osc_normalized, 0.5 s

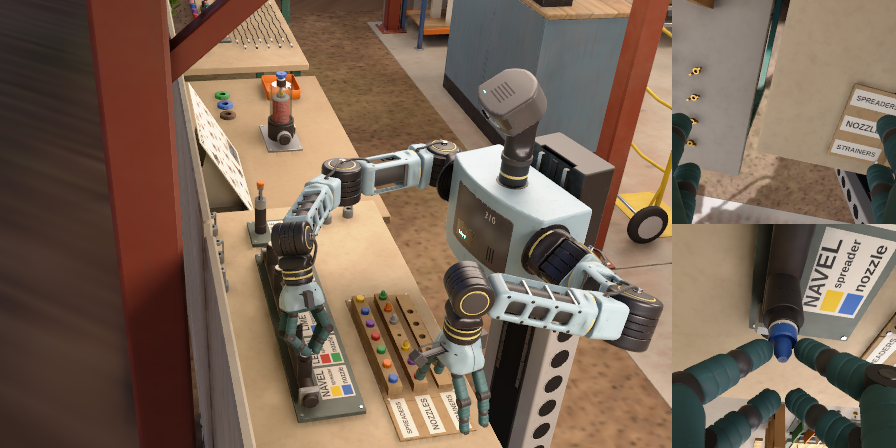R 568 79 1010, 1 42 -91, -100 4 0, 12, tips 19 -14 130, 19 14 131, -19 8 129, -19 -10 129. L 462 401 1126, 0 0 -100, 0 -100 0, 112, tips 19 66 131, 19 -66 131, -19 -66 131, -19 66 131. Base. Camera 1113 1166 2076, -40 -74 -54, -89 45 5

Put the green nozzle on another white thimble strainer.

[-0.427, -0.301, 0.102, 0.002, -0.001, 0.233, 0.69, 0.000, -0.012, 0.003, 0.000, 0.012, 0.001, 0.000, 0.038, 0.012, 0.000, -0.031, 0.010, -0.001, -0.002, 0.001, 0.000, 0.000, 0.000, -1.00, 0.000, 0.000, 0.000, 0.000, 0.000, 0.000, 0.000, 0.000, 0.000, 0.000, 0.000, 0.000, 0.000, 0.000, 0.000]
